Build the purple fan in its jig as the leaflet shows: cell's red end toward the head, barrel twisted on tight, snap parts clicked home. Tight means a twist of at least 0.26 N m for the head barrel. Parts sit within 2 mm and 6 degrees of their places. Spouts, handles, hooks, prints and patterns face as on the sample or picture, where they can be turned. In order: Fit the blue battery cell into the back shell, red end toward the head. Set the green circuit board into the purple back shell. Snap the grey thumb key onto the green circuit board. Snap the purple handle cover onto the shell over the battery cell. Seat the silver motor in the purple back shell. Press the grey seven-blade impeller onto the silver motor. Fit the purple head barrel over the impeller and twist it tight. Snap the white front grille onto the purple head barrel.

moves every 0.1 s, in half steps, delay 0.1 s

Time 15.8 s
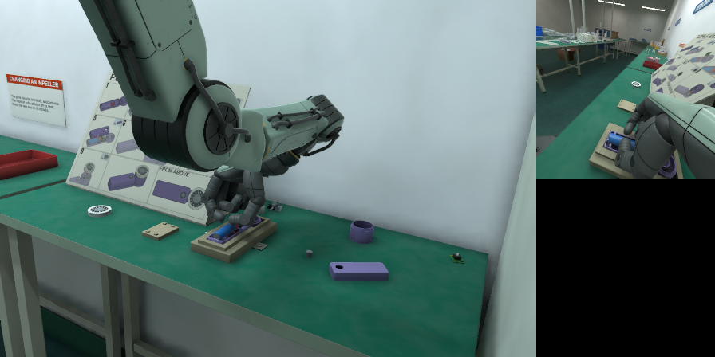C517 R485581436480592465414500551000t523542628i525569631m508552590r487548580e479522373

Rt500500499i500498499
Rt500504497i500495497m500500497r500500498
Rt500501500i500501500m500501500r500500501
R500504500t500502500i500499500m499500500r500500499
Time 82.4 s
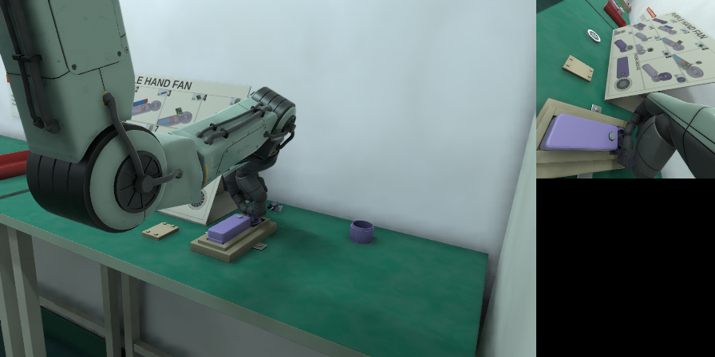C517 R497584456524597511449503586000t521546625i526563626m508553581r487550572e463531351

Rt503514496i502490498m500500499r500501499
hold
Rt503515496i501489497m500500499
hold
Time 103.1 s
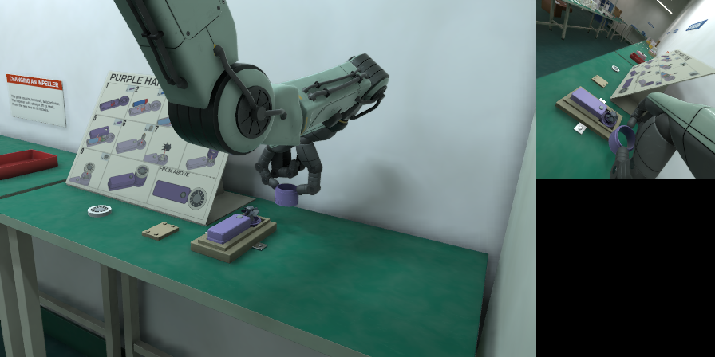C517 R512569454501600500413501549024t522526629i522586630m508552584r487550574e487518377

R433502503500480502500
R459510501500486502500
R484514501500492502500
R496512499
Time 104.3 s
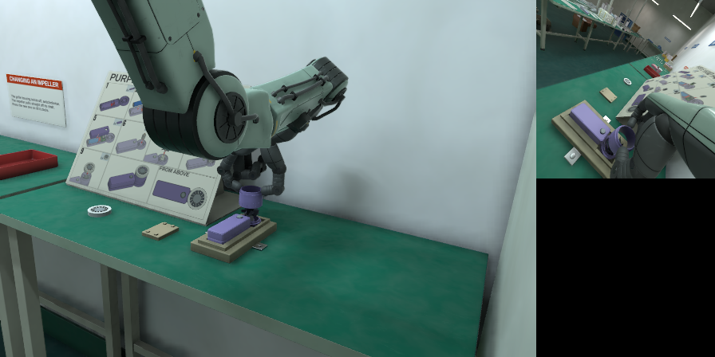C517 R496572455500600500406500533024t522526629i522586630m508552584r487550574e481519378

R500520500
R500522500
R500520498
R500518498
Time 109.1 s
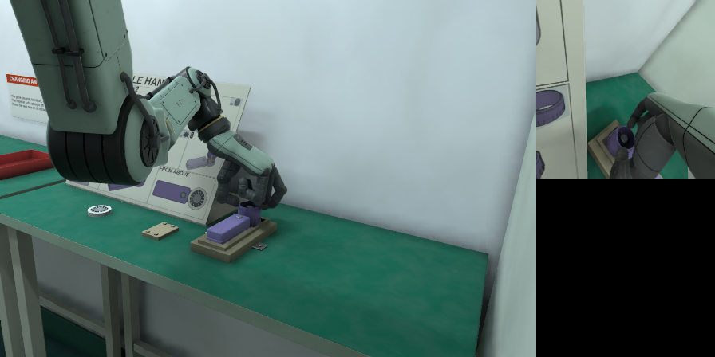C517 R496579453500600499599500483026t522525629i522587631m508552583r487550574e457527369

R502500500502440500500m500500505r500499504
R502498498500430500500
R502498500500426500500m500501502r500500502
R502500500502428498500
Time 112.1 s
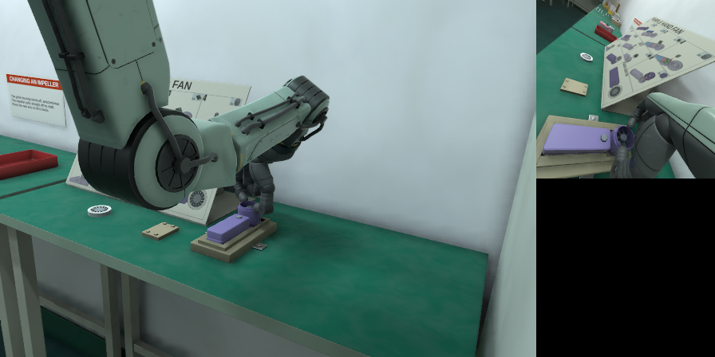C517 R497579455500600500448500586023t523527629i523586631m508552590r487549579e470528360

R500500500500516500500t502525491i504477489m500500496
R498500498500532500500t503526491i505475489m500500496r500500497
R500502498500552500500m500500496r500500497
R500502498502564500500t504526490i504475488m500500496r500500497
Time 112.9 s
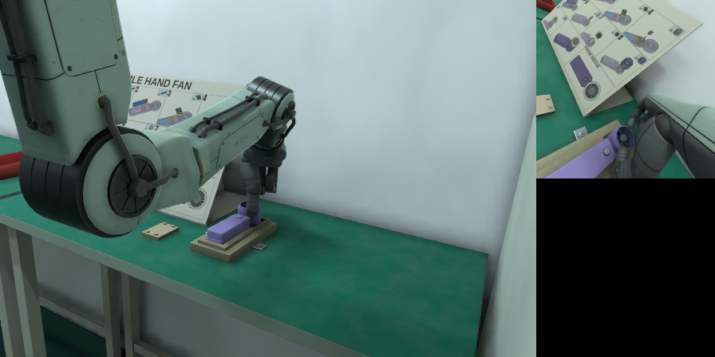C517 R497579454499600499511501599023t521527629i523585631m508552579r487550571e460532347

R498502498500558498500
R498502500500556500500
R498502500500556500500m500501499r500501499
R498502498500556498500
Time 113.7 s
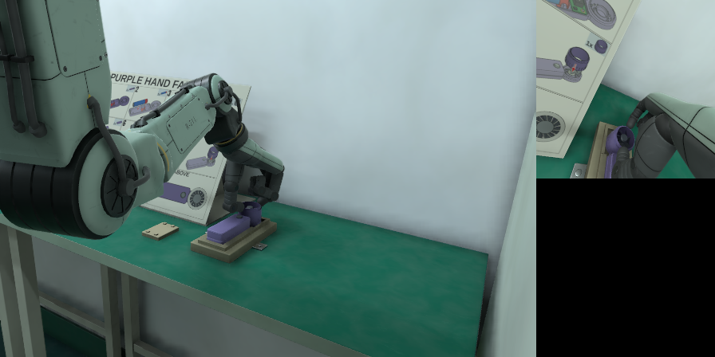C517 R496579453499600500580500560024t520527629i523585631m508554576r487551568e457532348

R498502500498550500500t507526490
R498502500500542500500
R498502500500540500500
R498502500498538500500
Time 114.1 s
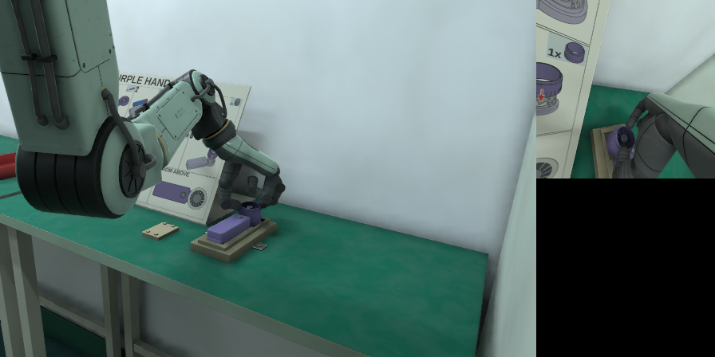C517 R496579453500600501597500525024t519527629i524585631m508554576r487551568e457530356

R498502500498532500500
R497502504498524500500
Rt512526489i503476488
R500502502
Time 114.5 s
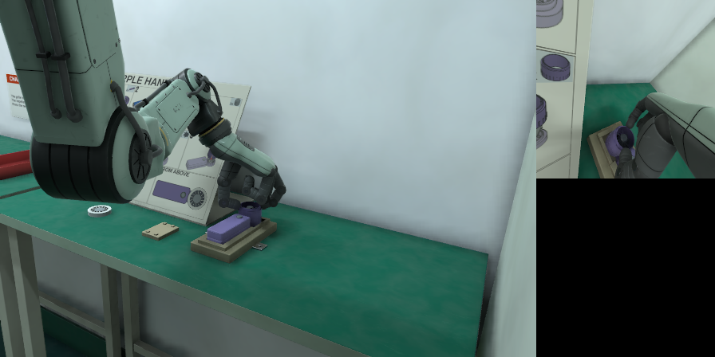C517 R496579453501600500600499503023t515527629i524585631m508554576r487551568e457529363

hold
hold
Rt508515495i501486494
R500500500t501501500i500498500
Rt500499500i500501500
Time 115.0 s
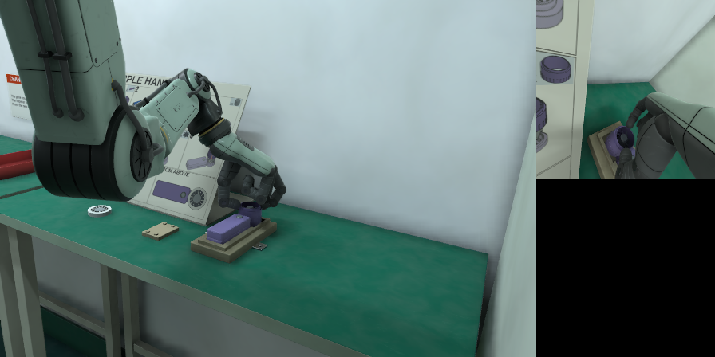C517 R496579453500600500600500503023t515527629i524585631m508554576r487551568e457529363

hold
Rt500498500i500502500
R500498500i500502500
Rt501495502i499505501m500499503r500499503
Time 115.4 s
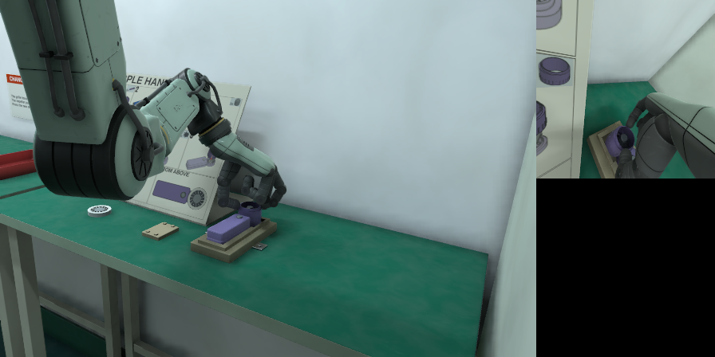C517 R496579453500600500600500501025t515526629i524586631m508554576r487551568e457529363

R500496500t503496502i498505502m500498508r500499506
R500488500t504497501m500498509r500499506
R496480501502500500500t504499500i498501500m500500507r500499507
R473476504506500501500m500501506r500499506
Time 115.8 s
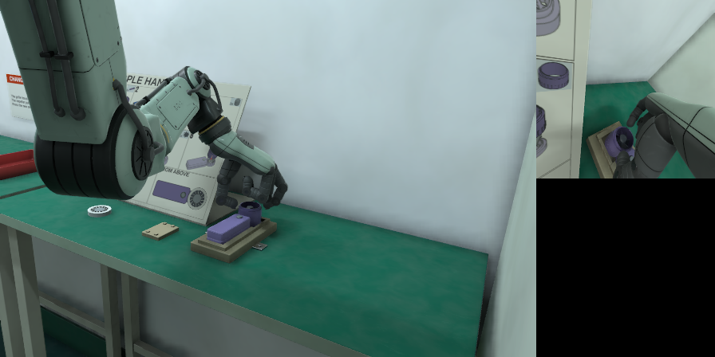C517 R496578453500600500600500501031t518522631i523591633m508552583r487550573e457528363

R446480505508500501500t502500500r500499504
R422488507512500500500r500499502
R403494510516500501500
R395498511518500501500m500500501
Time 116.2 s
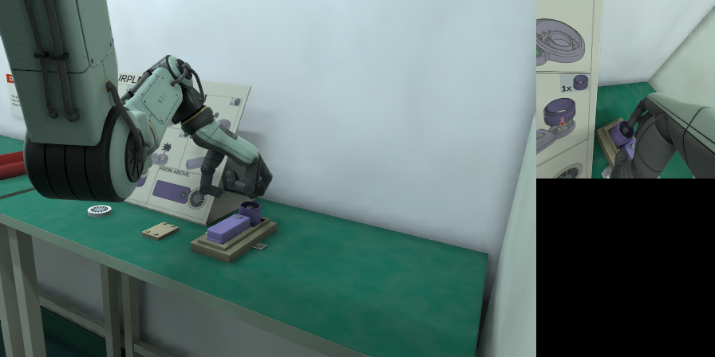C517 R483574455500600508600500501032t521521631i521591632m508553589r487549579e453529360

R393500513518500501500
R393504513518500501500
R393508513518498501500
R393512513518498503500
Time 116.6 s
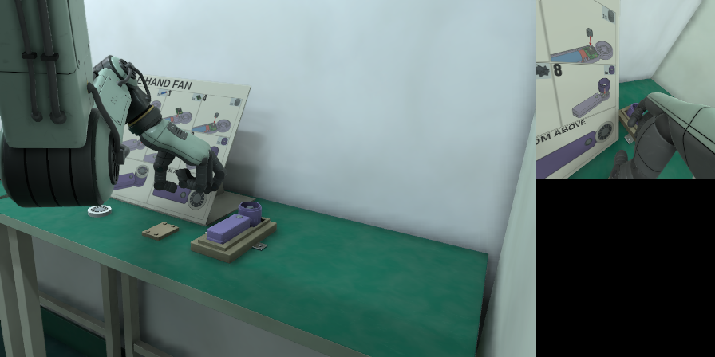C517 R462573458501598520600499501032t521521631i521591632m508553590r487548579e449530358

R394514513518500503500
R394518513518500503500
R395522511516498503500
R399524512516498501500
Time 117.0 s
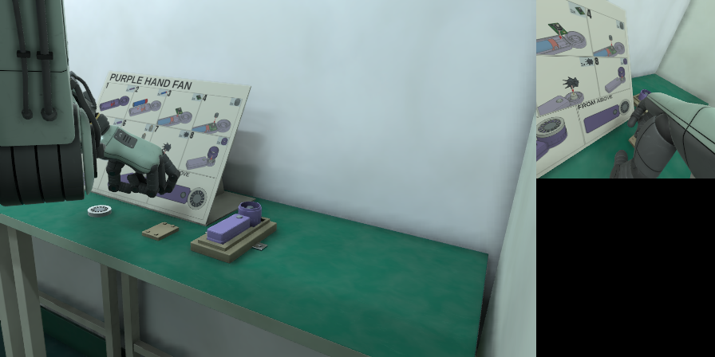C517 R438576461500594534600499501032t521521631i521591632m508553590r487548579e443529359

R404524515516498501500
R420528515514498502500
R442530517510500504500
R469528515506500503500
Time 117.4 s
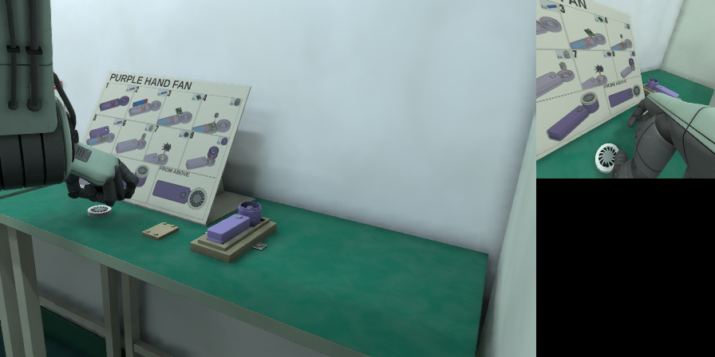C517 R418582464500590545600499502032t521521631i521591632m508553590r487548579e435527364

R492522511
R501512506502498500500
R502504500
hold
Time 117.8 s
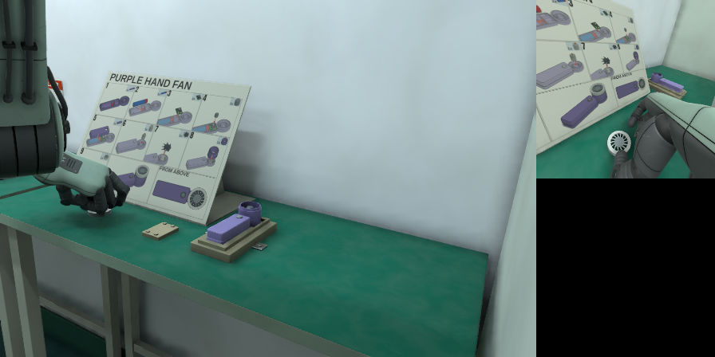C517 R414587467500588547600500502032t521521631i521591632m508553590r487548579e432525366

hold
hold
R501506504
R501512506
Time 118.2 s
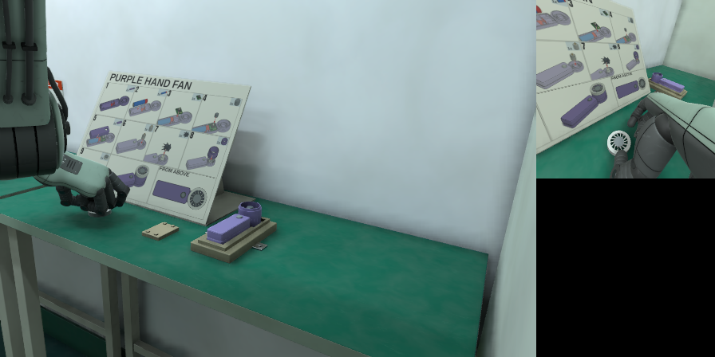C517 R414587467499588548600500502032t521521631i521591632m508553590r487548579e432525366

R500516510
R500518512
R500516510
R499512506
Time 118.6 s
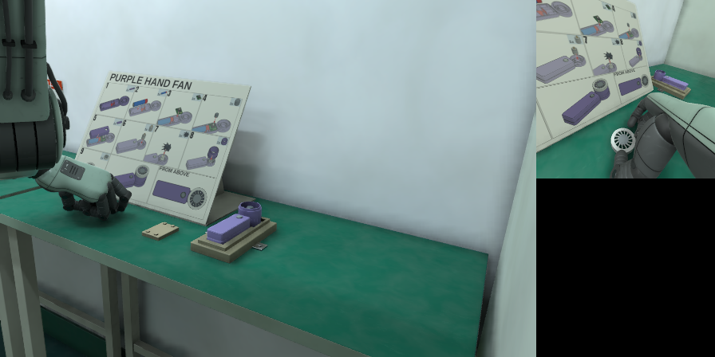C517 R414591469499588548600500502032t521521631i521591632m508553590r487548579e431524368

R499508504
hold
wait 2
Ri500499500
hold
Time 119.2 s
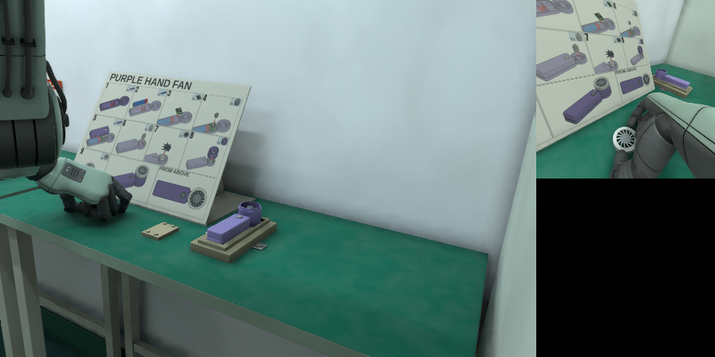C517 R414592470499588548600500502031t521522631i521591632m508553590r487548579e431524369

hold
R500506500t501503498i501496498
Rt501505498i501495498
R500506500
Rt499499501i500499500
Rt499503501i500496499m500500498r500500498
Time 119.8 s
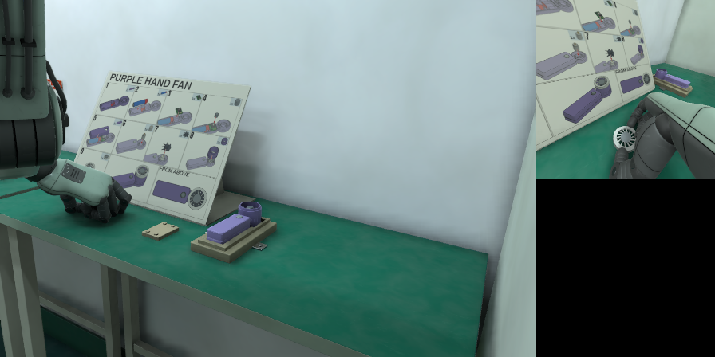C517 R414592470499588548600500502027t522524629i522588630m508553590r487548579e431524370

Rt500506500i501492498m500499496r500500496
Rt500508499i501491497
Rt500509497i501490498m500500496r500500496
Rt500510497m500500496r500500497
Rm500500496r500500497
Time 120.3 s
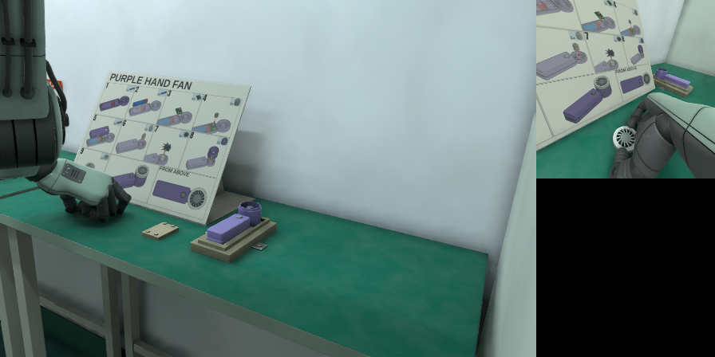C517 R413592470499588548600500502025t522525629i522586630m508552585r487548575e431524370

R502502500m500500496r500501497
R502494500
R502482498m500500496r500501497
R509464497
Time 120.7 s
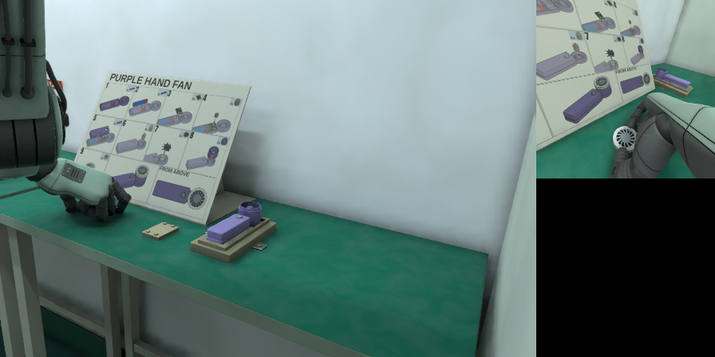C517 R414592470499588547600500502025t522525629i522586631m508552580r487549571e431524370

R519450493m500501497r500501498
R543452483500502500500
R567460475500504500500m500502499r499502499
R584470469
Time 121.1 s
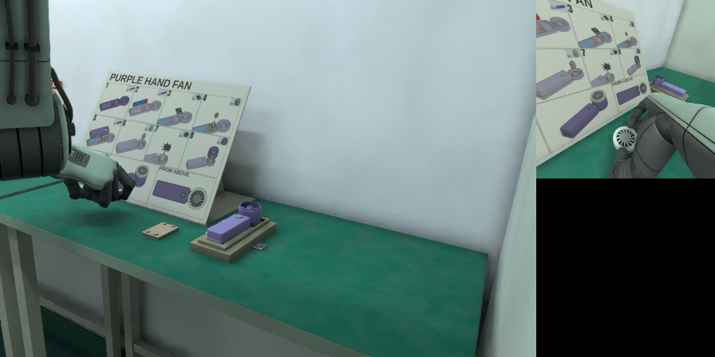C517 R418583468499588547600500502025t522525629i522586631m508553576r487550568e435526365

R591474466500504500500
R593478467
R594480469500504498500
R596482473
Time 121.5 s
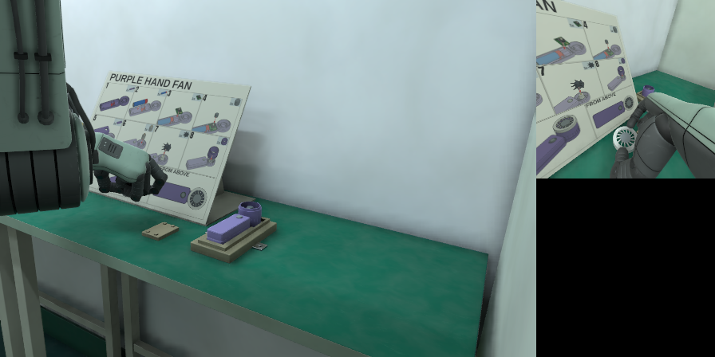C517 R438576461500588547600501499026t522525629i522586631m508554576r486552568e445530354

R597484477500504498500
R599488480
R598490486502504498500
R599494490
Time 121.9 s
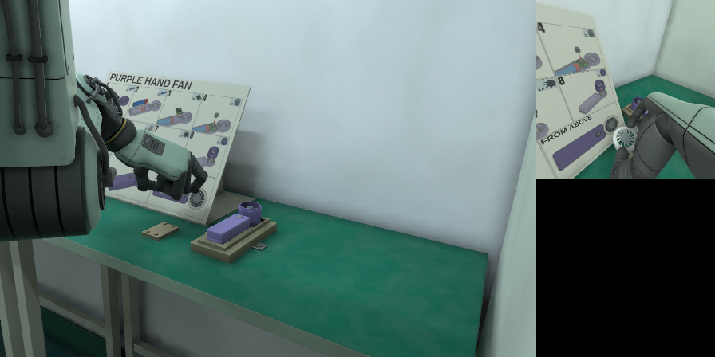C517 R459573456501588547600500498026t522525629i522586631m508554576r486552568e452532344

R600496494500504498500
R600498498500506498500
R595500499
R583504499500504498500
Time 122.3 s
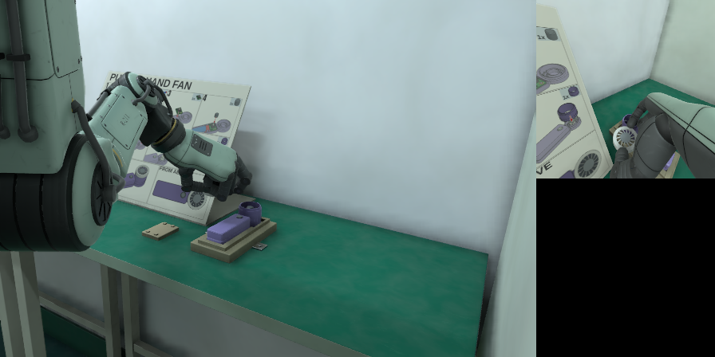C517 R481572454502588547600501495026t522525629i522586631m508554576r486552568e454532340

R565506501
R538512500
R514516500
R502510502500502500500
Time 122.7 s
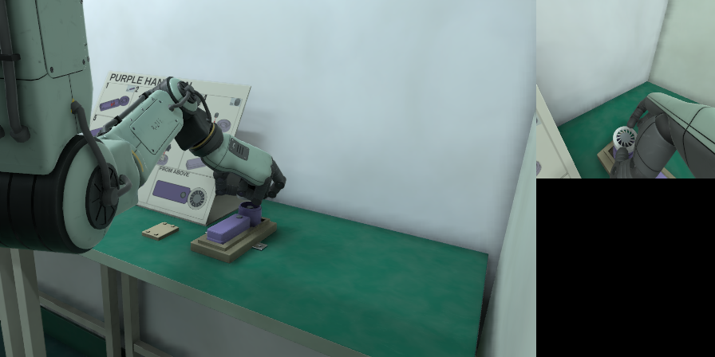C517 R496574454503588547600500493026t522525629i522586631m508554576r486552568e455532340

hold
hold
hold
hold
R500506500500502498500
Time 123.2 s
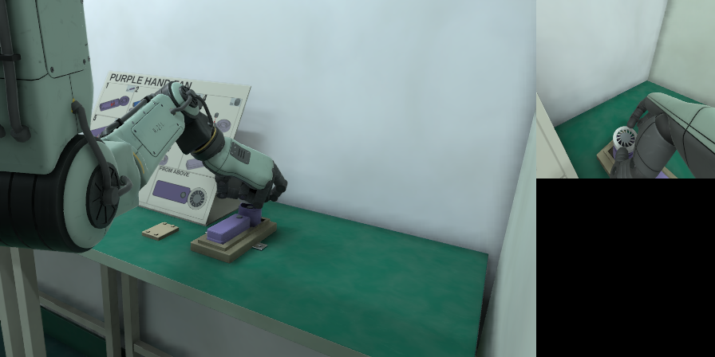C517 R496574454503588547600500493026t522525629i522586631m508554576r486552568e455532341

R500510498
R500512498
R500514500500502500500
R500512500
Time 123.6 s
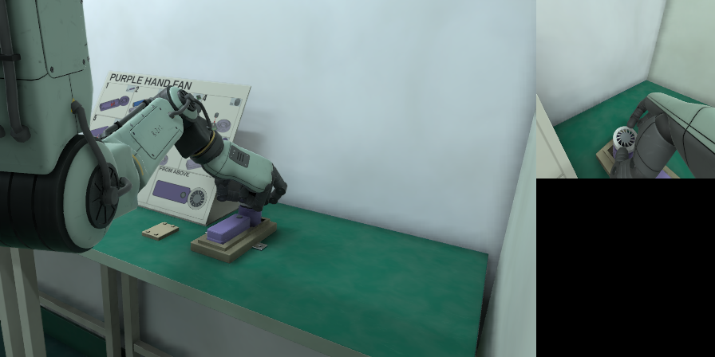C517 R496576454504588547600499492026t522525629i522586631m508554576r486552568e455532340

R500508500
R500506500
hold
hold
